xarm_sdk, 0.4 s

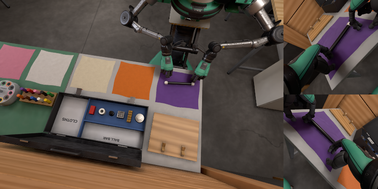R 417 -101 820, 2 1 -100, 95 30 2, 22, tips 16 31 122, 23 68 124, 6 68 124, -10 40 65, -21 39 59. L 421 81 823, 3 0 -100, -96 29 -3, 22, tips 16 -31 123, 23 -68 125, 6 -68 124, -10 -40 65, -21 -39 59. Base. Camera 926 -201 1687, -34 -5 -94, -17 98 1
right.set_servo_cartesian([416.7, -100.8, 819.5, 178.9, -0.1, 107.7])
right.set_gripper_position(196)
right.move_thumb(15.6, 31.1, 122.4)
right.move_index(23.2, 68.3, 124.5)
right.move_middle(6.0, 68.4, 123.9)
right.move_ring(-9.8, 40.1, 64.6)
right.move_little(-21.0, 39.5, 58.5)
left.set_servo_cartesian([421.0, 80.9, 823.0, -178.2, 0.4, -106.9])
left.set_gripper_position(196)
left.move_thumb(15.7, -31.1, 122.8)
left.move_index(23.1, -68.1, 124.8)
left.move_middle(6.0, -68.3, 124.3)
left.move_ring(-9.8, -40.3, 64.9)
left.move_little(-21.3, -38.9, 58.6)
base.move(0.0, 0.0, 0.0)

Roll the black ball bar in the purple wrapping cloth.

right.set_servo_cartesian([416.3, -100.3, 816.9, 178.9, -0.1, 107.7])
right.set_gripper_position(295)
right.move_thumb(14.7, 22.6, 124.3)
right.move_index(24.1, 71.1, 125.5)
right.move_middle(6.0, 71.1, 124.9)
right.move_ring(-10.1, 40.0, 65.9)
right.move_little(-21.1, 39.5, 59.1)
left.set_servo_cartesian([420.6, 81.2, 819.4, -178.4, 0.3, -106.9])
left.set_gripper_position(281)
left.move_thumb(14.6, -23.5, 124.6)
left.move_index(23.4, -70.8, 125.1)
left.move_middle(6.0, -69.9, 125.7)
left.move_ring(-9.8, -40.2, 66.5)
left.move_little(-21.3, -38.9, 60.0)
base.move(-0.1, 0.2, 0.0)
